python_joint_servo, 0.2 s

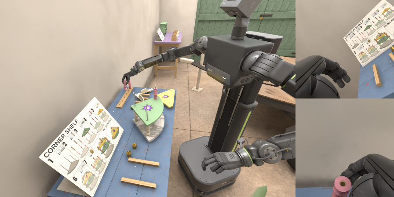R joints 33 64 -42 73 43 -36 84, 595 -525 148, 43 29 -85, 56 -83 1, 19, tips 13 22 105, 20 53 106, 6 55 105, -9 35 48, -18 35 44. L joints -56 66 26 120 20 -5 42, 421 378 177, 49 -13 -86, -83 22 -50, 36, tips 13 -15 104, 20 -63 105, 5 -63 105, -9 -34 56, -18 -33 50. Torso joints 736. Base. Camera 728 619 729, -23 -80 -55, -95 30 -4
right.servo_j([0.581, 1.120, -0.740, 1.271, 0.748, -0.634, 1.466])
right.gripper.move(0.019)
right.move_thumb(0.013, 0.022, 0.105)
right.move_index(0.020, 0.053, 0.106)
right.move_middle(0.006, 0.055, 0.105)
right.move_ring(-0.009, 0.035, 0.048)
right.move_little(-0.018, 0.035, 0.044)
left.servo_j([-0.969, 1.150, 0.460, 2.091, 0.357, -0.085, 0.731])
left.gripper.move(0.036)
left.move_thumb(0.013, -0.015, 0.104)
left.move_index(0.020, -0.063, 0.105)
left.move_middle(0.005, -0.063, 0.105)
left.move_ring(-0.009, -0.034, 0.056)
left.move_little(-0.018, -0.033, 0.050)
torso.move(0.736)
base.move(0.000, 0.000, 0.000)

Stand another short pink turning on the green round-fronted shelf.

right.servo_j([0.642, 1.165, -0.774, 1.448, 0.821, -0.701, 1.407])
right.gripper.move(0.005)
right.move_thumb(0.014, 0.031, 0.103)
right.move_index(0.019, 0.048, 0.105)
right.move_middle(0.005, 0.052, 0.104)
right.move_ring(-0.009, 0.035, 0.049)
right.move_little(-0.018, 0.035, 0.043)
left.servo_j([-0.965, 1.150, 0.455, 2.089, 0.356, -0.085, 0.731])
left.move_thumb(0.012, -0.015, 0.104)
left.move_little(-0.017, -0.033, 0.050)
